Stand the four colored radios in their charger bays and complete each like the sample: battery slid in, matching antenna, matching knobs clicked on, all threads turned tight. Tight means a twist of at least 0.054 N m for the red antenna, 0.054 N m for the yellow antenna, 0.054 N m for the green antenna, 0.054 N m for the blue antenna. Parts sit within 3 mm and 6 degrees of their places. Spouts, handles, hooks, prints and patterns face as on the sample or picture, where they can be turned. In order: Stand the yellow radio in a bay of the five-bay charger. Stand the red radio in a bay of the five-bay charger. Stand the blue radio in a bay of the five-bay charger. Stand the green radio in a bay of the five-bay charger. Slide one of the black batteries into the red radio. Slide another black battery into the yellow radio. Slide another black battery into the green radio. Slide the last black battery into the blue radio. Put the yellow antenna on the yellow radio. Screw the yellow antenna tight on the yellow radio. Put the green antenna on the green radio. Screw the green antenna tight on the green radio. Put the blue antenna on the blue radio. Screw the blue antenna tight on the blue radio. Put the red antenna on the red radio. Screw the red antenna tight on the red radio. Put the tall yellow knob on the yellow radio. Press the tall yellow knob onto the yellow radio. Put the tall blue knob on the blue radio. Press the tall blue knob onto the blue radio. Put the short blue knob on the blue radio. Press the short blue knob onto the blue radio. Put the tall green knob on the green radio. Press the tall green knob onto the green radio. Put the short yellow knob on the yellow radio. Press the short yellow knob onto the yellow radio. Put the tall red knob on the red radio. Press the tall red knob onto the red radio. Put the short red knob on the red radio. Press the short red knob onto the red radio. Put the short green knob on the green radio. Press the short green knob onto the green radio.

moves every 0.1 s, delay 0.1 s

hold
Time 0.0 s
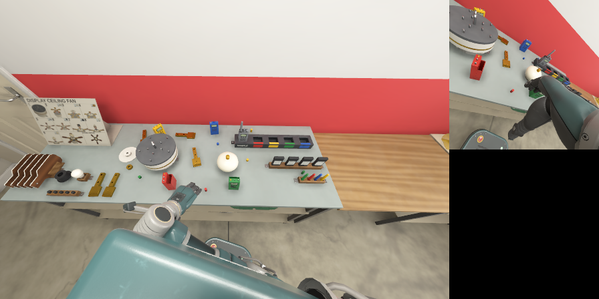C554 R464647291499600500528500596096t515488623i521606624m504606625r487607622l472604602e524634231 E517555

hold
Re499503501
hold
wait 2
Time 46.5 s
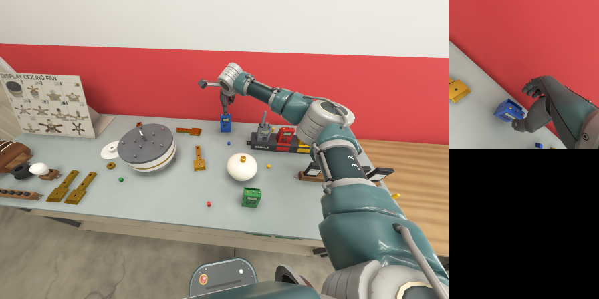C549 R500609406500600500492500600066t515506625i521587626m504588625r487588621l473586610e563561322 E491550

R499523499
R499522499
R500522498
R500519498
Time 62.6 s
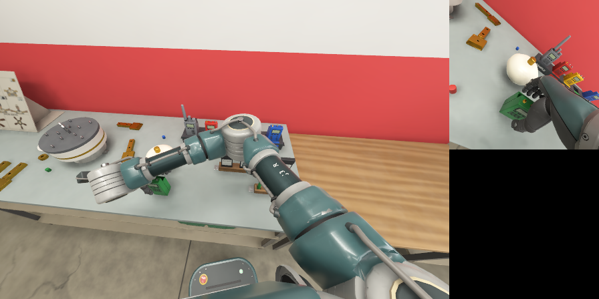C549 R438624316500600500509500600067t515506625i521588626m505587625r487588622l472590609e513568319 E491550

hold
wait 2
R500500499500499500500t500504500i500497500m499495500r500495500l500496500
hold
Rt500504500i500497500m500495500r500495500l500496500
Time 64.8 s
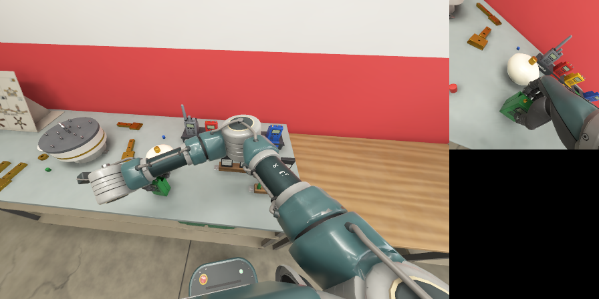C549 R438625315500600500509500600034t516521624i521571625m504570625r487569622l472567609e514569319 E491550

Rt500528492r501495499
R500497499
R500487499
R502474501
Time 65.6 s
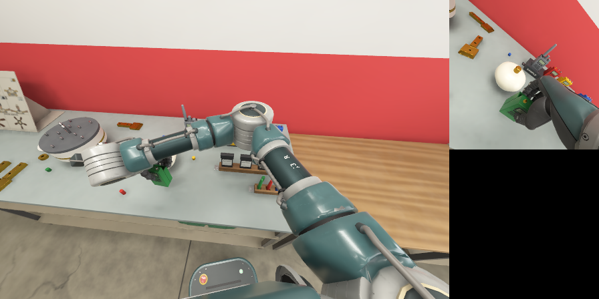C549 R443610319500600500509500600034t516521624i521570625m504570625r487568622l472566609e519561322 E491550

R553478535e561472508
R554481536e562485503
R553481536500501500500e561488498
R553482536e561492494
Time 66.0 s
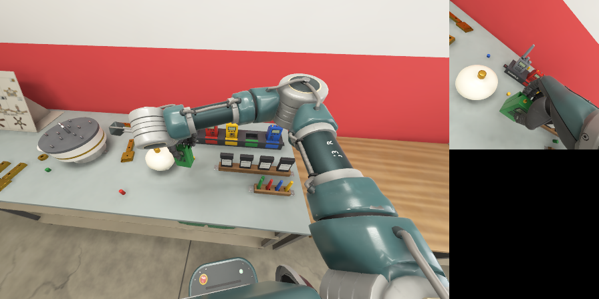C549 R466599336500600500510500600034t516521624i521570625m504570625r487568622l472566609e542547325 E491550

R553482536e558494490
R553482536t499529491r501495498e555493486
R553482536e551494483
R553482536e546500482
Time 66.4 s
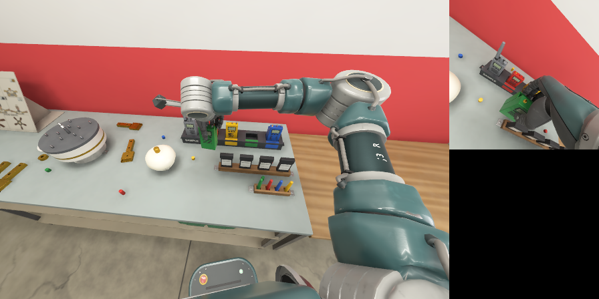C549 R489592352500600500510500599034t516521624i521570625m504570625r488568622l472566609e567543321 E491550

R552483536500501500500e541505482
R553485537e535505482
R554491537e533505481
R554499536e528504482
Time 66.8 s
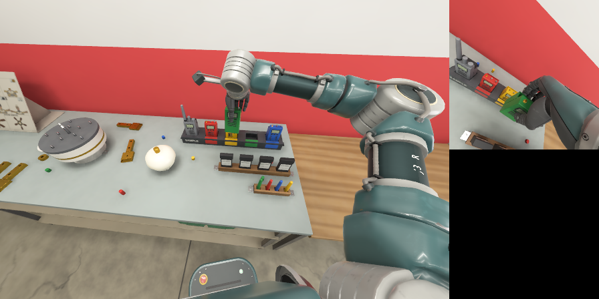C549 R511585368500600499511501599034t516521624i521570625m504570625r488569622l472566609e585544313 E491550

R549515533
R543530529501501499500
R529544520
R516548511
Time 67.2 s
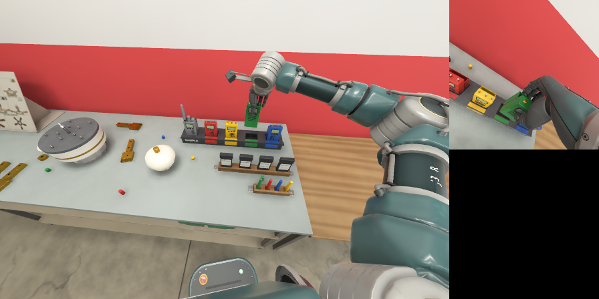C549 R531594382500600500512500599034t516521624i521570625m504570625r488569622l472566609e594548307 E491550

R505540503
R501527499
R499513498
hold
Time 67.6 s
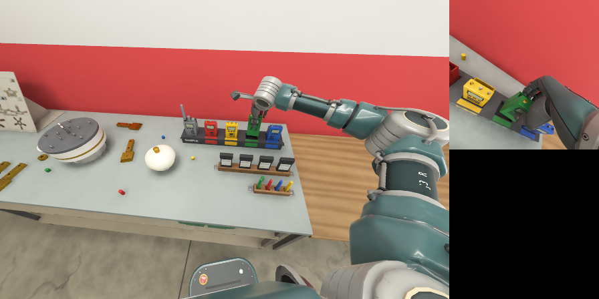C549 R534609384500600500512500599034t516521624i521570625m504570625r488569622l472566609e596555306 E491550

hold
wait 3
R498498499
R497498499e499496501
hold
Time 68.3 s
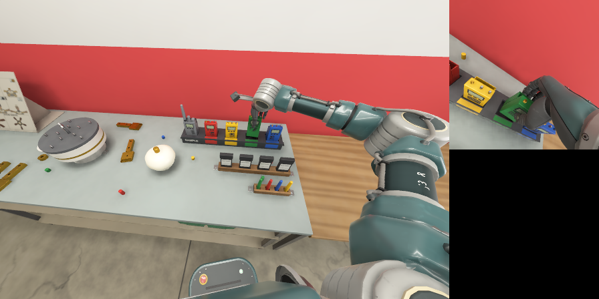C549 R534610384500600500512500599034t516521624i521570625m504570625r488569622l472566609e596556306 E491550

hold
hold
R499503498500496500500
R498507498501492501500
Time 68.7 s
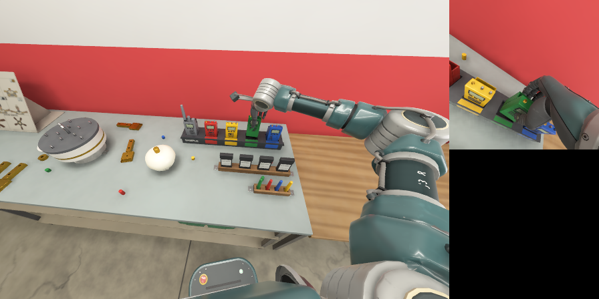C549 R533610384500600500511500599034t516521624i521570625m504570625r488569622l472566609e596555306 E491550

R498511499501493501500t498528491i500484496m500491497r500495499
R499513499
R499515499500499500500
R499515499
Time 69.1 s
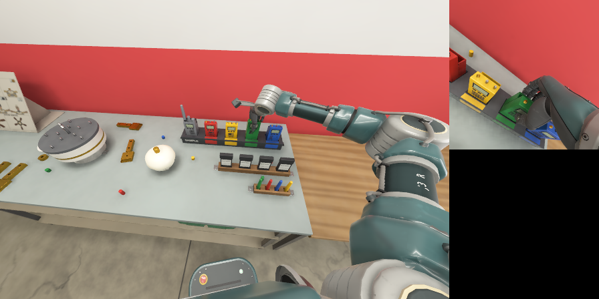C549 R533615384499600501503499600034t514520624i521570625m504570625r487569622l472566609e597557305 E491550

R499514499
R499512498t501529492i500485496
R498506498
hold
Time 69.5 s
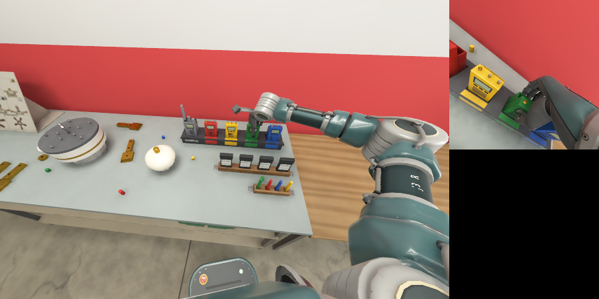C549 R533621384499600501503499600034t514520624i522570626m504570625r487569622l472566609e596560305 E491550

hold
R499500498t500515497i500492498m500496499r500497499
Rt499500500i500499500m500499500r500499500
Rt500499500i500501500m500501500r500501500l500501500
R499500499t500499500i500502500m500502500r500502500l500502500
Rt500499500i500502500m500502500r500503500l500503500
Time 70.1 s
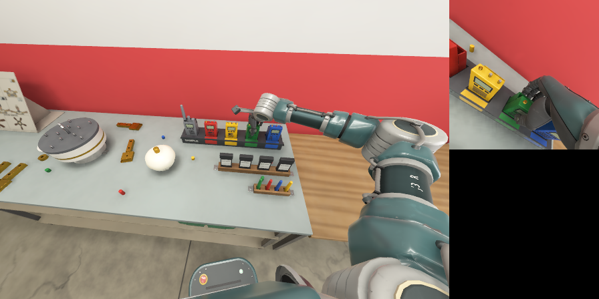C549 R533621384499600501503499600037t514518625i522571626m504570625r487569622l472567609e596560305 E491550

R499498499t500498500i500502500m500503500r500503500l500504500
R499487499500500499500t500494500i500508500m500508500r500509500l500513500
R499474499t500490500i500512500m500513500r500514500l500518500
R499466499t501490500i499512500m500512500r500513500l501514500e501485500
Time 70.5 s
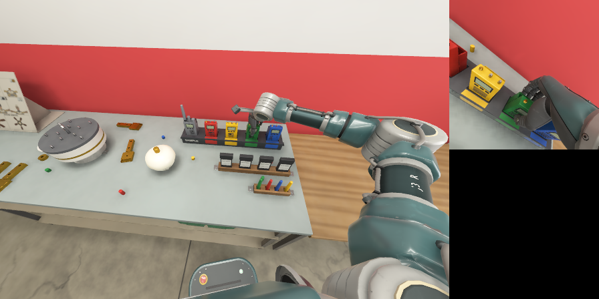C549 R533619384500600501503499600044t514516625i522575626m504575625r487575622l472573610e596559305 E491550

R499468498
R500479499l501502500
Rt500499500l500502499
hold
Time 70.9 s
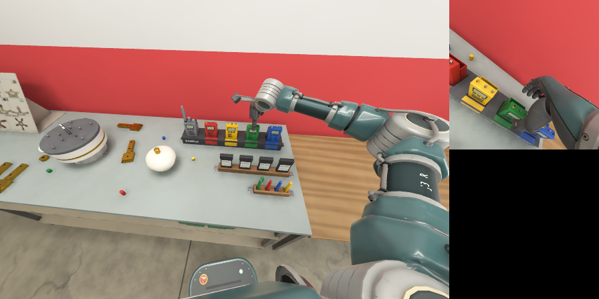C549 R533609384500600501503499600065t515506625i521587626m504587625r487587622l473588609e597556305 E491550

hold
Rl499503499
Rt500498500i500503500m500495499r500499499
Rt500493500i498509500m501478490r501483495l500496501
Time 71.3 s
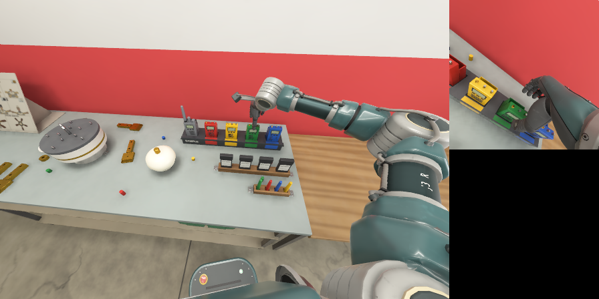C549 R533609384500600501503499600066t515506625i521587626m504587625r487587622l473586610e597556305 E491550

Rt500487500i496515499m501464472r502460478l504470496
Rt500485499i495514498m502465460r502459459l507452474
Rt500489498i498509498m500481463r501473456l505462453
Rm500493482r501491471l502486458
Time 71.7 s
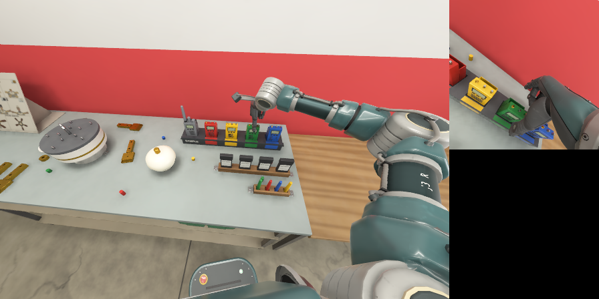C549 R533609384500600501503499600069t515491624i517603625m505547590r489543589l479543595e597556305 E491550

Ri498501499m501498493r501499486l500501479
Rm501500495l500502492
R498498498500498500500t500503501i499498501r500501497l500501496
R497490496500492500500t500508502i500493502
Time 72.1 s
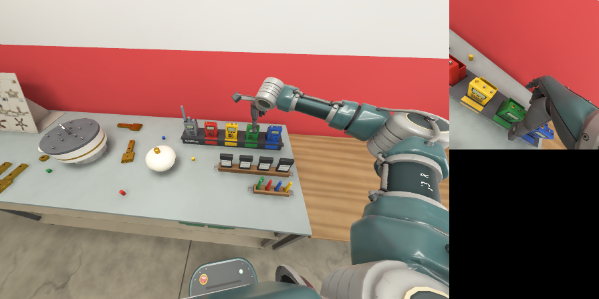C549 R533609384500600501503499600072t515487623i515605624m506543577r490540568l479539562e597556305 E491550

R494482492500485500500t500511502i500487502r500500499
R486482481500476500500t500511501i500485501
R477489470500469500500t500510500i500490500
R472496463500464500500t500508499i500497499
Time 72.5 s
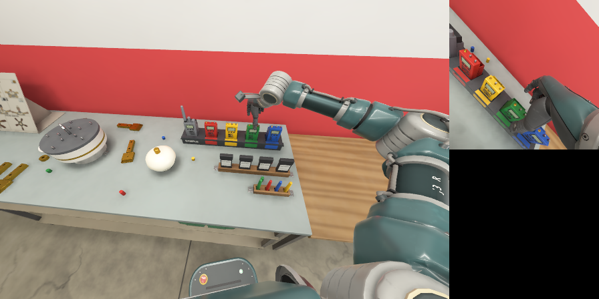C549 R529603379500600501476499597051t515500625i515590626m507544574r490540566l479539560e600554303 E491550

R469502460499462500500t500500499i500497500e507501493
R468505459499462500500t500510500i500487500m500500498r500500498l500500498e504501496
R469505459500462500500t500502500i500498500m499500500r500500499l501500500e502502498
R469505459500462500500t500501500i500504500r500500501l500500501
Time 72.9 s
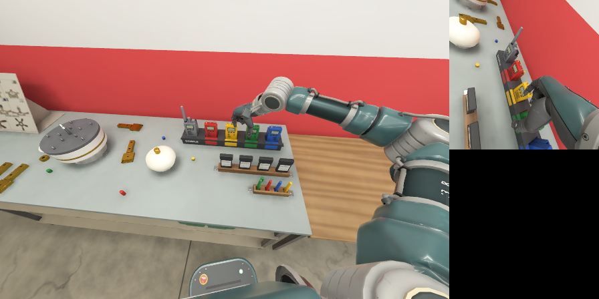C549 R516604362500600500429500570039t515509625i515581626m507544573r490540565l479539559e603554300 E491550

R469505460499462500500t500497500i500507500r500500501l500500501
R471508463499465500500t500498500m500500501
R476512468499469500500
R486516480499478500500
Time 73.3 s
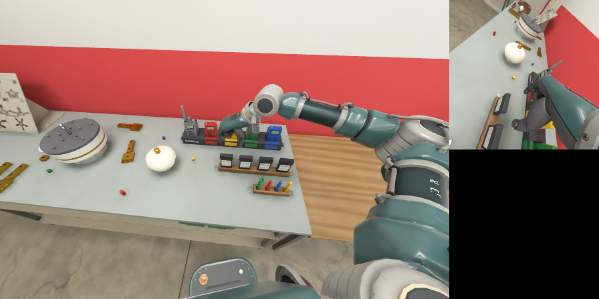C549 R505607347500600500403500525043t515507625i515587626m506544574r490540566l478539560e601557302 E491550

R494517491500488500500
R499512498500495500500
hold
hold
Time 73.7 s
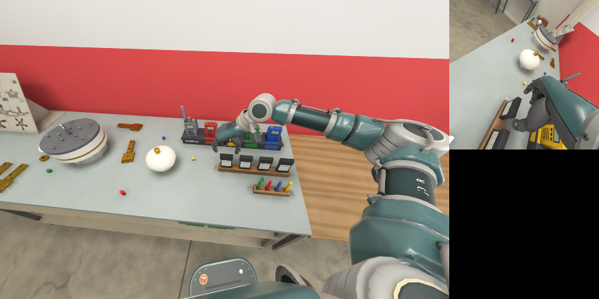C549 R503612343500600500400500509044t515507625i515587626m506544574r490540566l478539560e598561304 E491550

hold
hold
R500508498e501508499
R500516498
R500518498
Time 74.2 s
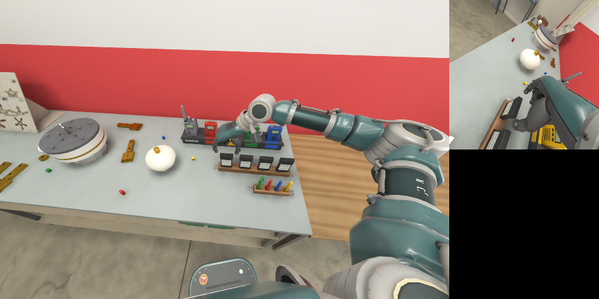C549 R503613343500600500400500509044t515507625i515587626m506544574r490540566l478539560e598560304 E491550

R500514499
R500509498
hold
hold
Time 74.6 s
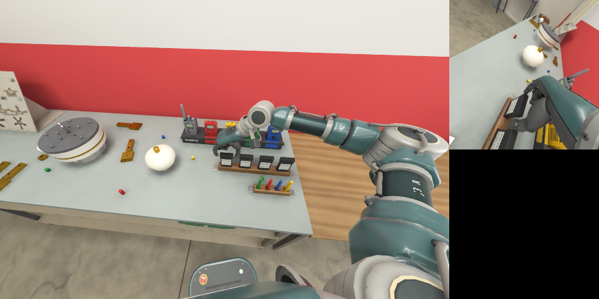C549 R503618343500600500400500509044t515507625i515587626m506544574r490540566l478539560e598563304 E491550

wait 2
Rt500504500i500496500
R499499499500499500500
Rt500504500i500496500
Rt500503500i500496500
R499500499t500503500i500495500
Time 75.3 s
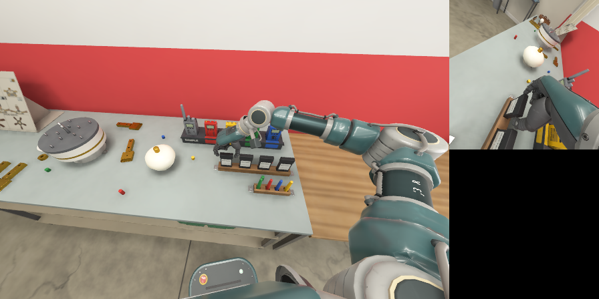C549 R503618343500600500400500508038t515510625i515583626m506544574r490540566l478539560e598563304 E491550

Rt500503500i500495500
Rt500503500i500495500
Rt500502500i500497500
Rt501510499i501489499m500500498r500500498l500500498
Rt501519497i502481496m500500497r500500497l501500497
Rt501521496i502479495m500500497r500500497
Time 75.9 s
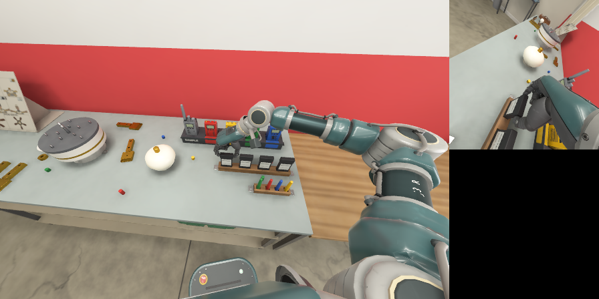C549 R503618343500600500400500508033t515513625i515578626m506544574r490540566l478539559e598563304 E491550

Rt501523496i502477495m500500497r500500497l501501497
Rm500500497r500500497
Rm501500497r500500497l500500498
R499498499m501500497r500500497l500500498
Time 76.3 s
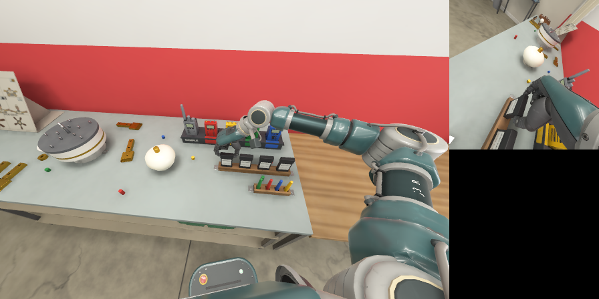C549 R503618343500600500400500508031t515514624i515577625m506544570r490540561l479540555e598563304 E491550

R499489499
R499478499m500500497r500501497l500501498
R498470501
R496465505500501500500m500500497l500501498
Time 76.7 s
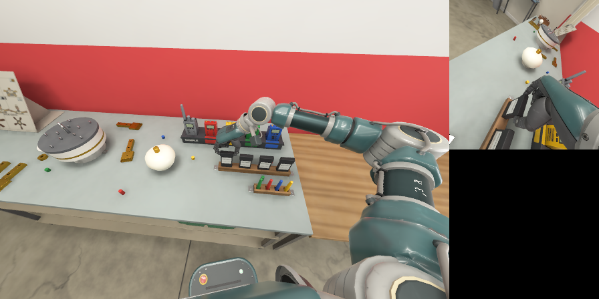C549 R503614343500600500400500508031t515514624i515577625m507544566r490540558l479540553e598562304 E491550

R491463518
R486462532m500501498r499501499l500501499e479485518
R483466542e470485523
R481468547501500500500e464486525
